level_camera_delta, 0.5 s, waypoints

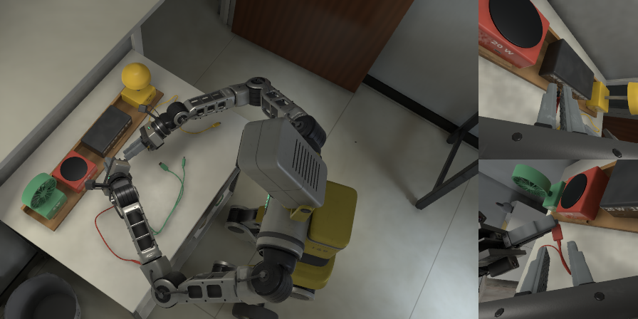R -194 1398 626, -74 36 -56, -22 66 72, 26. L -254 1398 592, -40 57 72, 32 -66 69, 7. Base. Camera 1516, 11 91 41, 99 -12 0

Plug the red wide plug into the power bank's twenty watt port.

R468515476501500502500 L500500500500500500493 B500500500
